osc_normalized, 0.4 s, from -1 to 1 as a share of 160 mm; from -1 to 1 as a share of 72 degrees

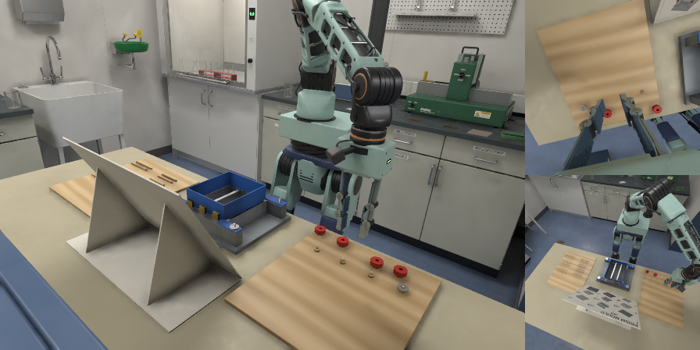R 490 384 144, 1 0 -100, -1 -100 0, 36. Base. Camera 1103 628 521, -72 -57 -40, -63 77 3

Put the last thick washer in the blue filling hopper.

[-0.174, 0.586, -0.119, 0.000, 0.000, 0.000, 0.48, 0.000, 0.000, 0.000]
